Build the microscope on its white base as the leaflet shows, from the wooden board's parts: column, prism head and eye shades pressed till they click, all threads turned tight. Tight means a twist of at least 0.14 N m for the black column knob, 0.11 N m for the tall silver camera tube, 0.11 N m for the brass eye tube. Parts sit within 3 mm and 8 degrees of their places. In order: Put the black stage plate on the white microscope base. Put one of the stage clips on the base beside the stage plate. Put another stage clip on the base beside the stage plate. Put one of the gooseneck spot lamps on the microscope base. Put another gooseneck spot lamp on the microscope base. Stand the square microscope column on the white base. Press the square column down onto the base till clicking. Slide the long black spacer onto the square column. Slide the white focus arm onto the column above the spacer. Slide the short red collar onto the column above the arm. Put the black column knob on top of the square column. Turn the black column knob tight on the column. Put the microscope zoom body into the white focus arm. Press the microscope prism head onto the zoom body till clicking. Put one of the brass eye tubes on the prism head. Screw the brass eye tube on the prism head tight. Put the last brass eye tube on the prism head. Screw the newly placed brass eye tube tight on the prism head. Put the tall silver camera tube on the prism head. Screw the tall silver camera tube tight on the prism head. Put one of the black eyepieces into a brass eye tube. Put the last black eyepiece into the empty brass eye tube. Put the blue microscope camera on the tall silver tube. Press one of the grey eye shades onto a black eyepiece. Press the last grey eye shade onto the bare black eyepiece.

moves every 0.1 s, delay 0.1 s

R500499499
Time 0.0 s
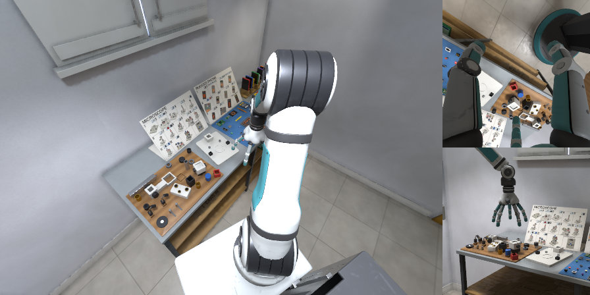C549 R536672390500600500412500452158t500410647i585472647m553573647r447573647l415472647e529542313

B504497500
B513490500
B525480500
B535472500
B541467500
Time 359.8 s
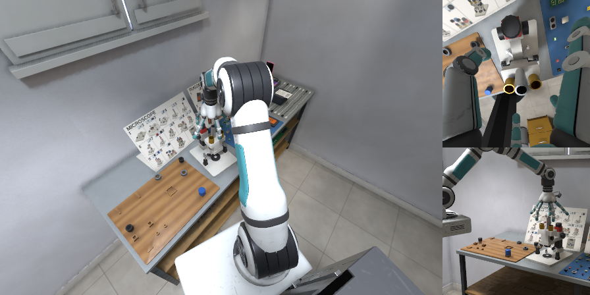C549 R486660417499600500591501459141t500423647i613464629m546564647r454564647l391465633e511554329

R477496473500495500500t500504500m494492500r506492500
R474500469500494500500t500505500m494491500r506492500
R473503467500494500500t500506500m494491500r506491500
R472505467500494500500t500507500m493491500r506491500
R472507467499494501500t500507500m493491500r507491500
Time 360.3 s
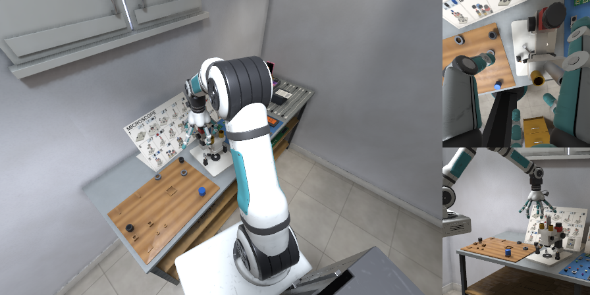C549 R473660402499600500595501468114t500432647i613464629m537551646r463551647l391465633e507548321

R473508468499494501500t500508500m493490500r507491500
R474508468500494500500t500508500m493490500r507490500
R474509468500494500500t500508500m493490500r507490500
R473510467500494500500t500508500m493490500r507490500
R473511468500495501500t500509500m493490500r507490500
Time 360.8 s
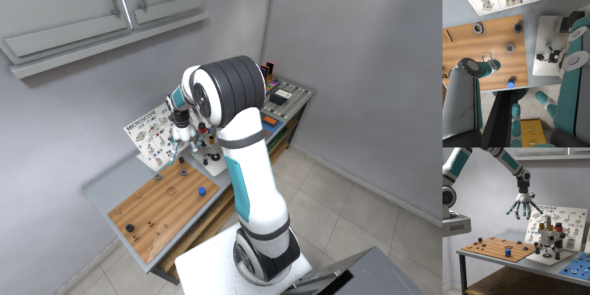C549 R458665385499600499598501479083t500444647i613464629m527537647r473538647l391465633e502545314

R474511468500494501500t500510500m493491500r507490500
R474511469500494500500t500511500m494491500r507491500
R474511469500494500500t500511500m497496500r503495500
R474512468499494500500t500511500m497496500r503496500
R475513469499494501500t500511500
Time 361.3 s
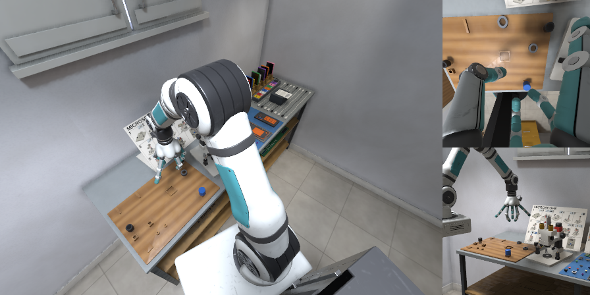C549 R443672368500600500599500490053t500460647i613464629m519526647r481526647l391465633e496545309

R475513469500494501500t500502499m498497499r502497499
R475513469500494500500t500507497i497501503m496494497r504494497l498499498
R474514469500494500500t500503500i500499500m500501500r500500499l496499496
R474514469500494501500t500504499i499500500m498498499r502498499l497499497
R475514469500494501500t500508497i498501502m496495498r504495498l499500499
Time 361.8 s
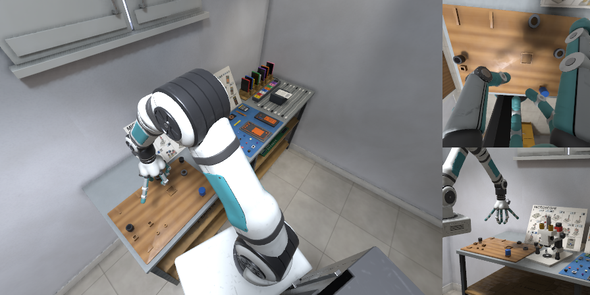C549 R428680352500600500600500501040t500470646i612463630m516522646r484522645l391465633e488547305

R475514469500494500500t500499501i501500499m502502501r499502501l496499496
R475515470500494500500t500500501i501500499m501500500r499501500l496499496
R475515470499494501500t500496502i501500499m503505502r496505502l496498496
R475516470499494501500i503499497m502503501
R475516470500494501500t500499501i503499497
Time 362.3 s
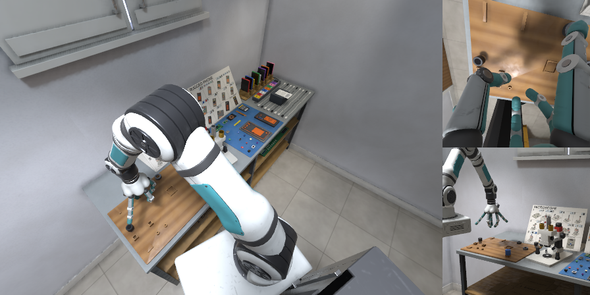C549 R414688335500600499599500513040t500471646i610464632m516522646r484522646l391465633e477552301

R475517470500494500500i503499497
R476517470500494500500l496499496
R477518472500495501500i503499497
R479518474500495501500
R484517479500495501500
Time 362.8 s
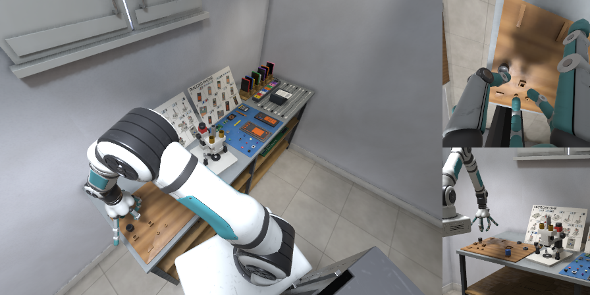C549 R400698320500600500597500523043t500471647i611464631m517524646r483524646l391464633e466559297

R488515485500496501500
R494513491
R498510496
R501505499
hold
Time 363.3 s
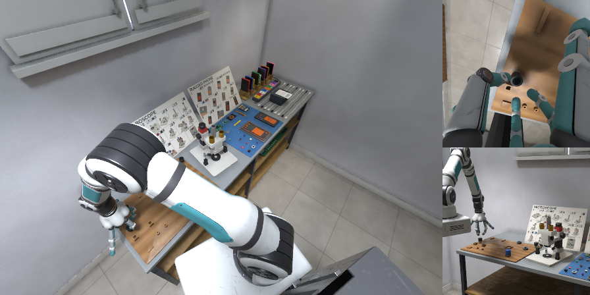C549 R395706314500600500596500527043t500471647i612464630m517524646r483524646l391464633e460566294

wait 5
R502499500
hold
hold
R501498500
hold
R501500500500499500500
R503506500
R504512499
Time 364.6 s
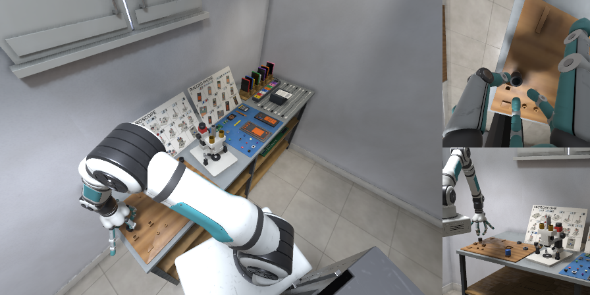C549 R395706314500600500596500528043t500471647i612464630m517524646r483524646l391464633e459566295

R504516499
R502518499500499500500
R501515500
R501510500500500500500
R501504500
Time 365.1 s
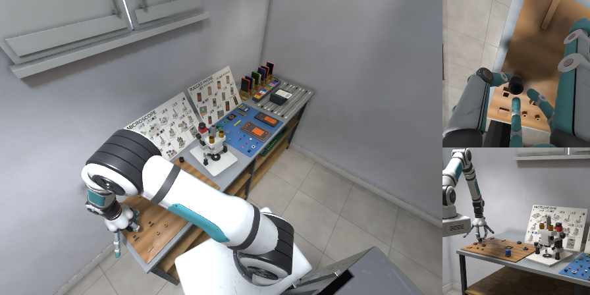C549 R396715314500600500596500529043t500471647i612464630m517524646r483524646l391464633e456571296

hold
R501499499
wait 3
Rt500504500i501500499m498498500r502498500
R501500499t500507500m496495500r504495500
Rt500510500m495492500r506492500
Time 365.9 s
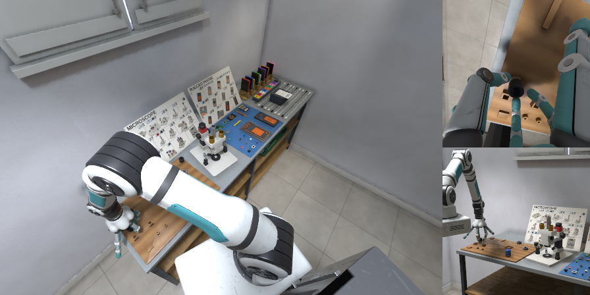C549 R396716314500600500596500529042t500471647i612464630m517524646r483524647l391464633e455572296

Rt500506500i502499498m494492500r506492500
Rt500505500m497496500r503496500
Rt500505498i502499498m498498499r502497499
R501499500t500513493i499500501m495492495r506492495l499500499
Rt500520488i495502504m490486490r510486490l502501502
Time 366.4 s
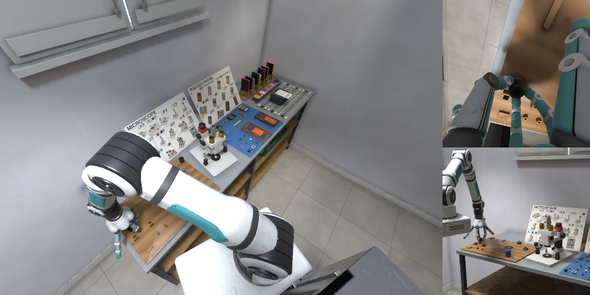C549 R396716314500600500596500529027t500479648i612464630m513518647r487517648l391464633e455572296

Rt500521487i492503507m489485489r511485489l505502504
Ri494502505m489485489r511485489l505502504
R501497500i494502505l505501504
R502491500500501500500i494502505l506502504
R503482502500502500500i494502504m490485490
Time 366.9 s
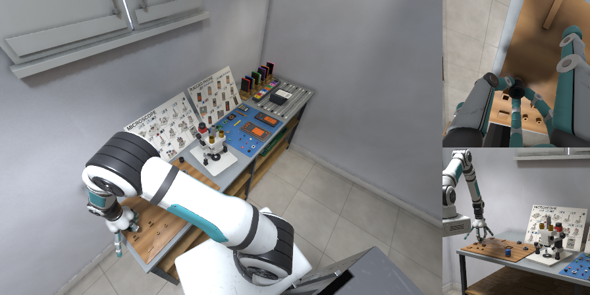C549 R396716314500600500596500529024t500481646i605466637m512517646r488517646l397467637e455572296

R509473508500504500500i497501502
R516466515500505500500l504501502
R523464522500506500500l504501502
R528464528500507500500l504501502
R532467532500508500500l505501502
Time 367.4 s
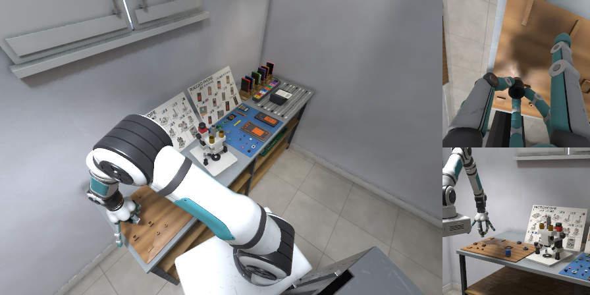C549 R402702320500600500598500521024t500481646i597469642m512517646r488517646l404469642e464561297

R533470534500508500500
R534473535500508499500l504502502
R535475536500508499500
R535477536500508500500
R536478536500508500500
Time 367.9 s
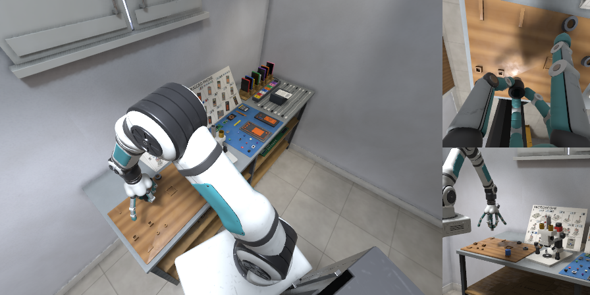C549 R419687339500600499600501507024t500481646i597469642m512517646r488517646l410471645e480550302

R536478537501508500500
R536479537501508499500
R536480537500507499500
R537480538500507500500
R537481538501508500500
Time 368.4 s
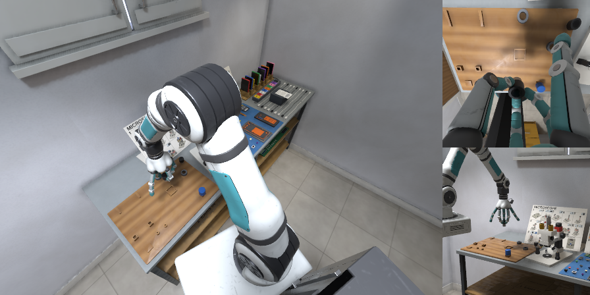C549 R440675361499600499600501491024t500481646i597469642m512517646r488517646l410471645e495544306

R537482538501508500500
R536483538500508500500
R537483538500508500500
R538484538500508499500
R538484538501508499500
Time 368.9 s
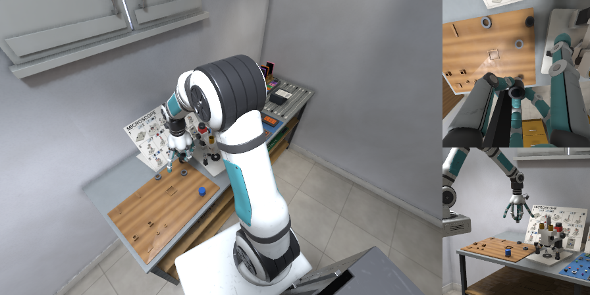C549 R457667379498600499597501477024t500481646i597469642m512517646r488517646l410471645e502543310

R537485538501508500500
R537486538500507500500
R537488537500507500500
R534490535501507500500
R528493529501506500500
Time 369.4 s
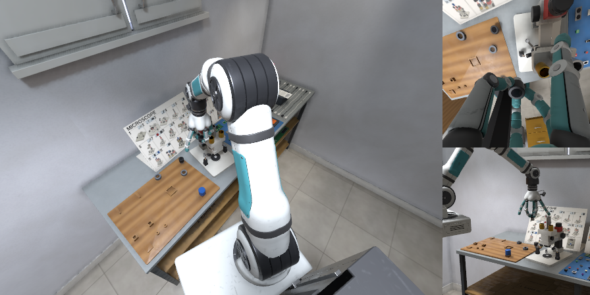C549 R479659402498600500593501462024t500481646i597469642m512517646r488517646l410471645e510546319

R521497521500504499500
R512502511500502499500
R505506504501501500500
R501505500
hold
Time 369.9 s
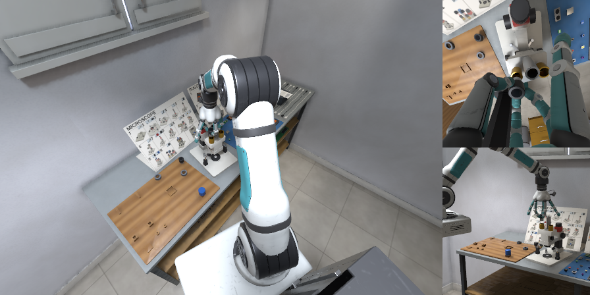C549 R486659410499600500590501457024t500481646i597469642m512517646r488517646l410471645e511548323

hold
hold
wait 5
Rm489486490r510484490
hold
hold
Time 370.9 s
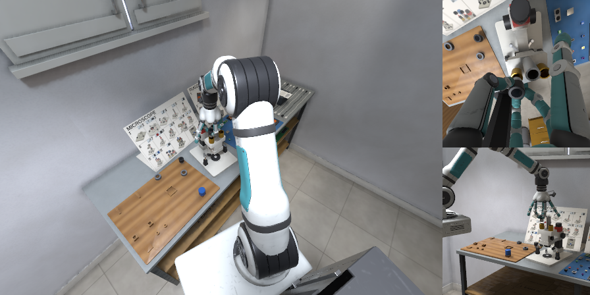C549 R486660410499600500590501457024t500481646i597469642m512517646r488517646l410471645e511549323

R501500499
R501502499
R501504499
R501505499
R501504499
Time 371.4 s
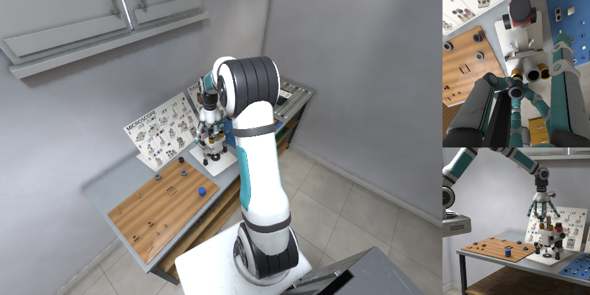C549 R486661410499600500590501457024t500481646i597469642m512517646r488516646l410471645e511549323

R500504499499500500500
R500504499
R501504500
R501504499
R501506499
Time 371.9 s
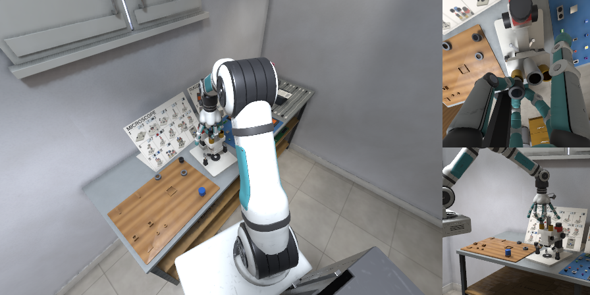C549 R486663410499600500590501457024t500481646i597469642m512517646r488516646l410471645e511550325

R501499499
hold
hold
hold
hold
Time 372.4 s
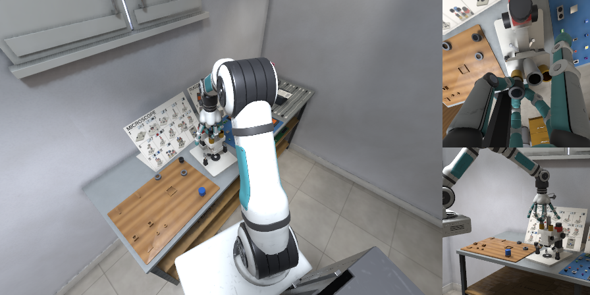C549 R486663410499600499590501457024t500481646i597469642m512517646r488516646l410471645e511550325

Rm490485490
hold
R501498498501500500500
R501498497
R501500497501500499500
R501503498
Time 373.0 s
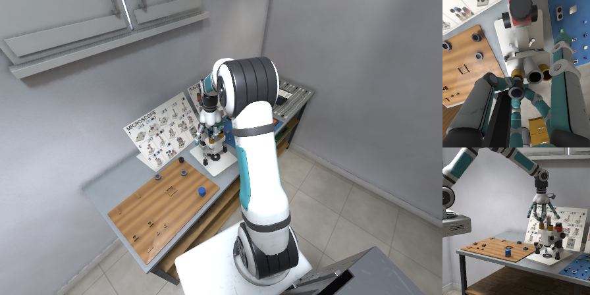C549 R486663409499600500590501457024t500481646i597469642m512517646r488516646l410471645e511549324

R500505499
R501507499r511485489
R501499499
hold
hold
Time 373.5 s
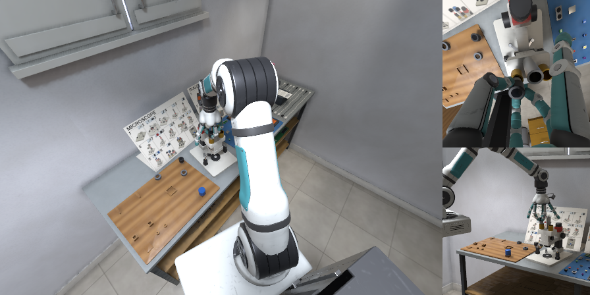C549 R486663409500600501590501457024t500481646i598469642m512517646r488516645l410471645e511549324

hold
hold
hold
R501499499501500501500
R501498499503500501500
R501499499503500500500
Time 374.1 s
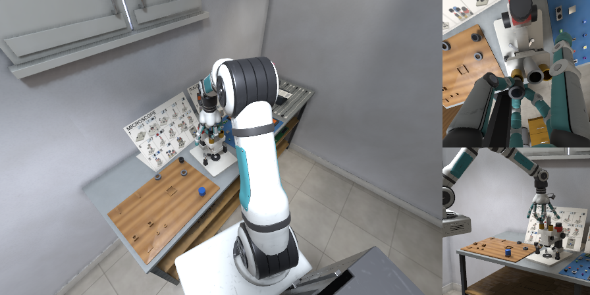C549 R486663409499600501590501457024t500481646i598469642m512517646r488516645l410471645e511549323

R501501500502500500500
R501503500
R501505500
R501499500m491485491r511486491
hold
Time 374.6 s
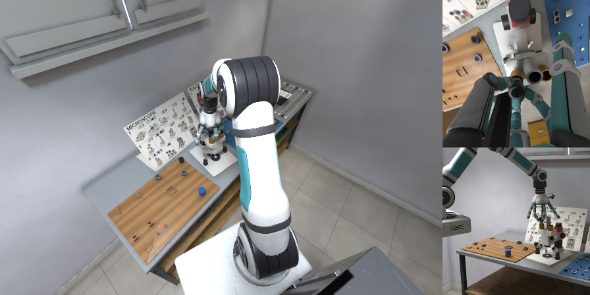C549 R486664410499600504590503457024t500481646i598468642m512517645r488516645l410471645e511548323

hold
hold
hold
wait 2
R500500499
R500501499
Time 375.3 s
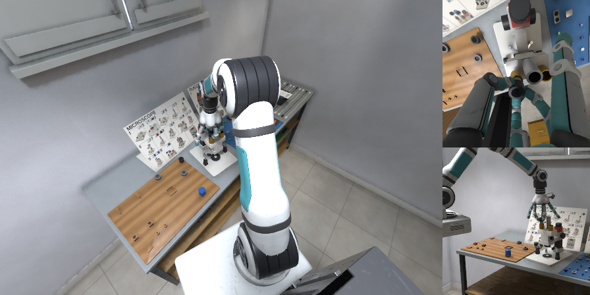C549 R486663410499600504590503457024t500481646i598468641m513517646r489517646l410471645e511548323

R501501499
R501501499
R501501499
R501502499
R501502499
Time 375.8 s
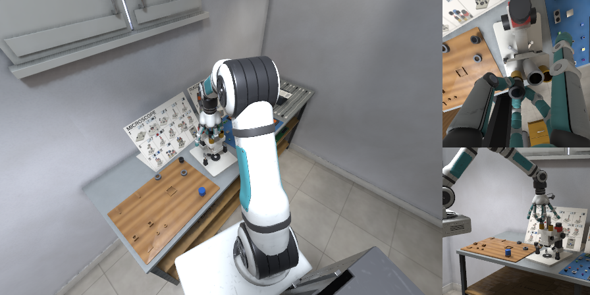C549 R486664410499600504590503457024t500481646i598468641m513517646r489517646l410471645e511549323

R501501499
R501501499m489486491r509485491
R501502499
R501502499
R501501499
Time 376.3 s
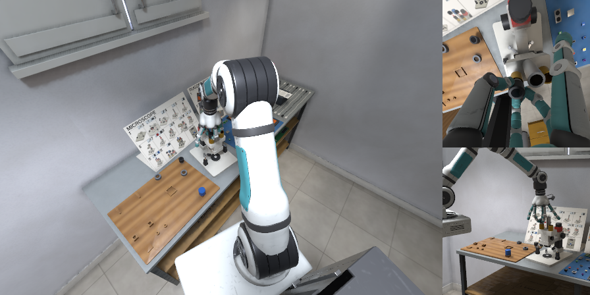C549 R486666410499600504590503457024t500481646i598468641m512517646r488517646l410471645e511549323

R501501499
R501501499
R501501499
R501501499
R501501499
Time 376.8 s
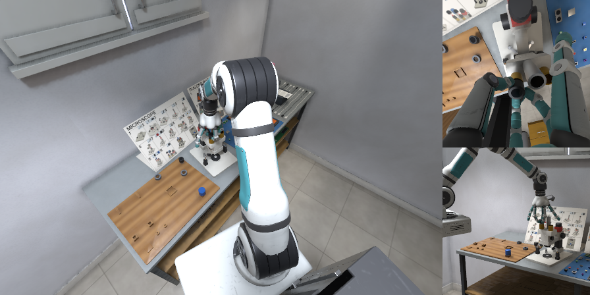C549 R486667410499600504590503457024t500481646i598468641m512517646r488516646l410471645e511549324

R501501499
R501501499
hold
R501500499
R501500499
hold
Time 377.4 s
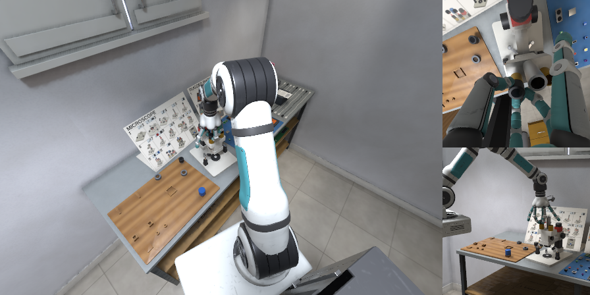C549 R486668410499600504590503457024t500481646i598468641m512517646r488516646l410471645e511550324

R501501499
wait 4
R501499499
R502499499
R502499498
R500498498
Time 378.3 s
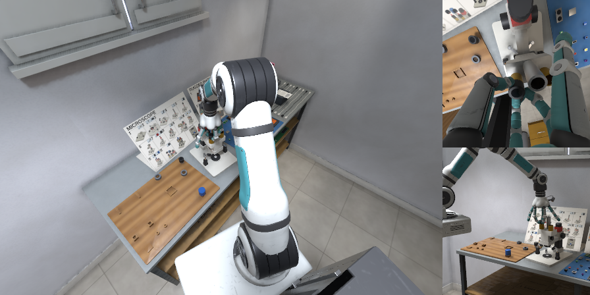C549 R486668410499600504590503457024t500481646i598468641m512517646r488516646l410471645e511550324

hold
R501500499
R501501499
R501501499
R501502499
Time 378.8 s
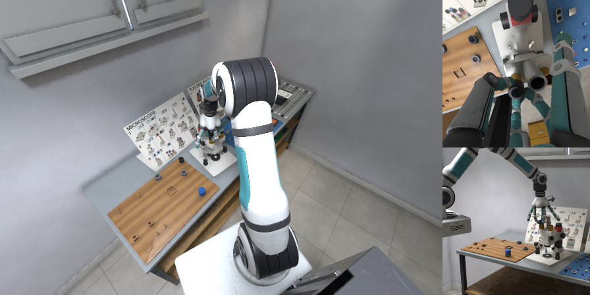C549 R486668409499600504590503457024t500481646i598468641m512517646r488516646l410471645e511550324

R500501499
R499500499
R500499500m490484491r511486491
R500500501
R500499501
R501498501
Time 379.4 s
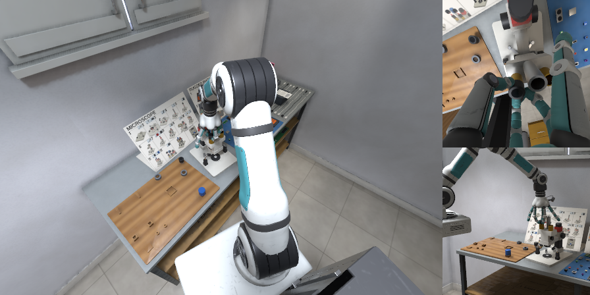C549 R486668410499600504590503457024t500481646i598468641m512517646r488517646l410471645e510550325

R501499500
R500500499
R500501499
hold
R501502500
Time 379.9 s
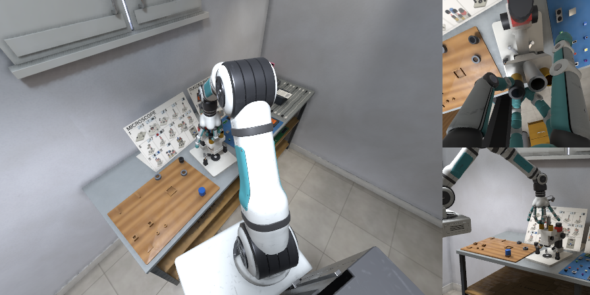C549 R486668410499600504590503457024t500481646i598468641m512517646r488517646l410471645e510550325

hold
R502501500
R501500500
R501500499
R501501499
hold
R501502499
R502501499
R503500499
R503500498
R503499498
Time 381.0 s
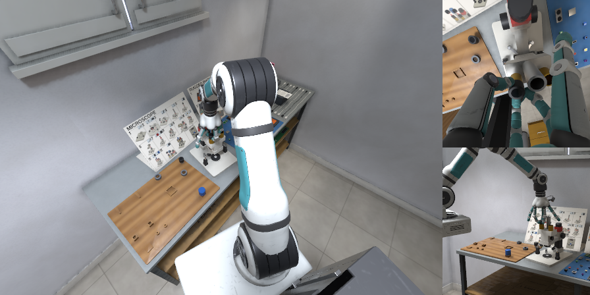C549 R486668410499600504590503457024t500481646i598468641m512517646r488517646l410471645e511550325

R502498497
R502499498
R502500500m489485489r509485491
R501501500
R501502499
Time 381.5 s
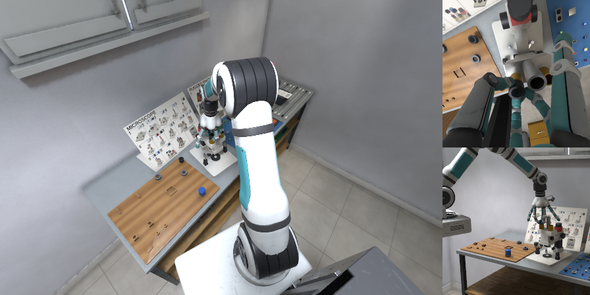C549 R487668410499600504590503457024t500481646i598468641m512517646r488517646l410471645e511550324

R502502499
R502502499
R501501498
R501500497
R501501498
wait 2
R501502499
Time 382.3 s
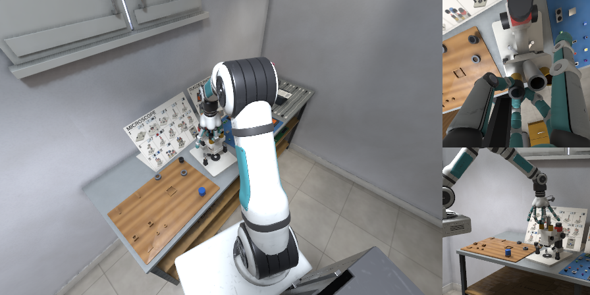C549 R486668410499600504590503457024t500481646i598468641m512517646r488517646l410471645e511550324

R501501499
R500500498
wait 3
R501501499
R501502499
R500501499
R498500499
hold
R499499500
R500498501
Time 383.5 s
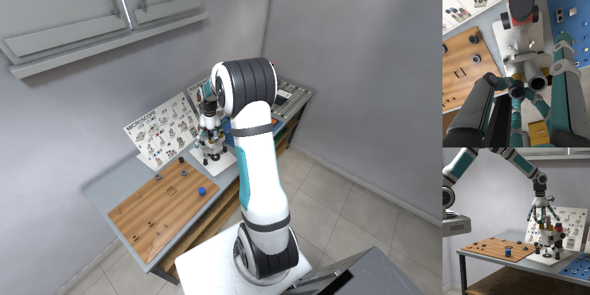C549 R486668409499600504590503457024t500481646i598468641m512517646r488517646l410471645e510550324

R500499500
R500500500
R501501499
R501502499
R500502500
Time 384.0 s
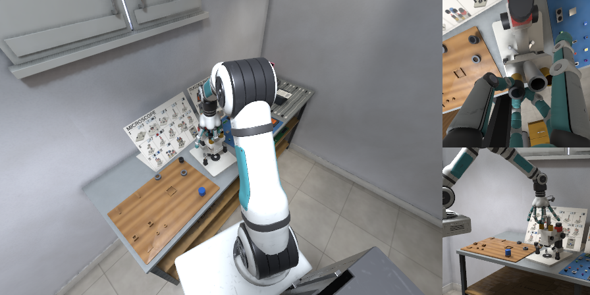C549 R486668410499600504590503457024t500481646i598468641m512517646r488517646l410471645e510550325

R499501500
R500500501
R501500501
R501500500
hold
R501501500
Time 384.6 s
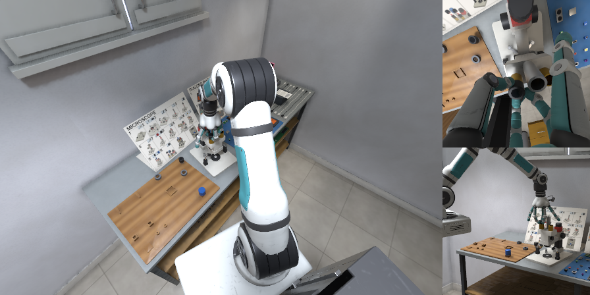C549 R486668410499600504590503457024t500481646i598468641m512517646r488517646l410471645e510550325

R501502499
R501501500
R502500502
R501500502
R501499501
R503498500
R503499500
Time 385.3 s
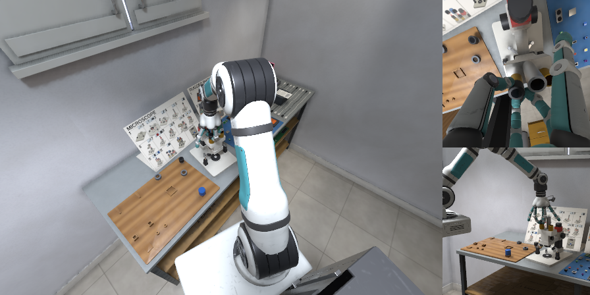C549 R486668410499600504590503457024t500481646i598468641m512517646r488517646l410471645e511550325

R502500500
R501501499
hold
R502502500
R502501500
R503500500
R502500499
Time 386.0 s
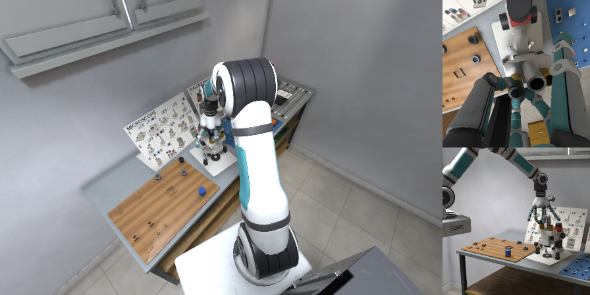C549 R486668410499600504590503457024t500481646i598468641m512517645r488516646l410471645e511550325

Rm490485491r511485490
R501501499
hold
R501502499
R502501499
R503500498
hold
R503499498
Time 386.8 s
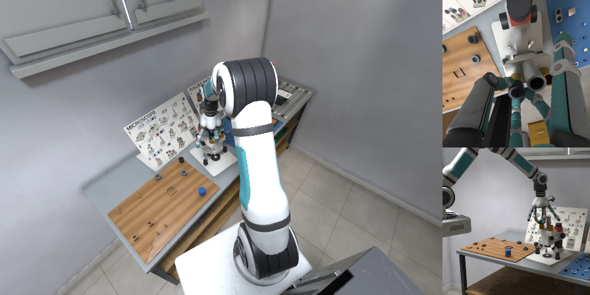C549 R487668410499600504590503457024t500481646i598468641m512517646r488517646l410471645e511550325

R503498498
R501499498
R500501499
hold
R501502499
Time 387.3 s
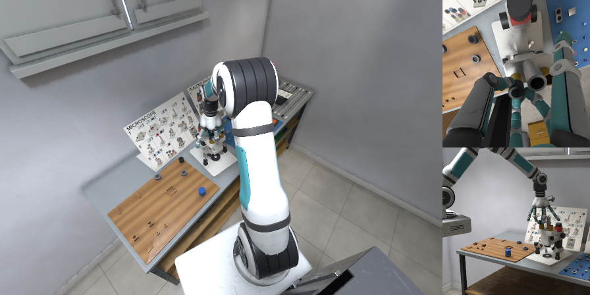C549 R487668410499600504590503457024t500481646i598468641m512517646r488517646l410471645e511550324

R502502498
R502501497
R501500497
hold
R500501499
hold
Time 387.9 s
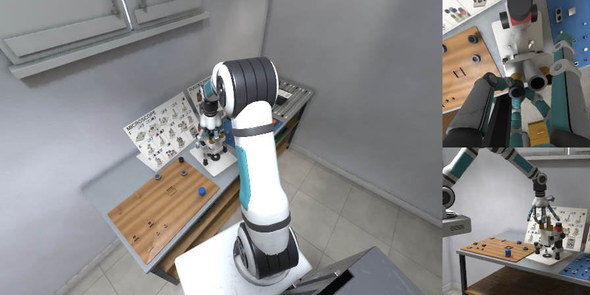C549 R486668409499600505590503457024t500481646i598468641m513517646r488517646l410471645e511549324

R501502499
R501502498
R501501496
R500500496
R501500496500500500500
R500499497
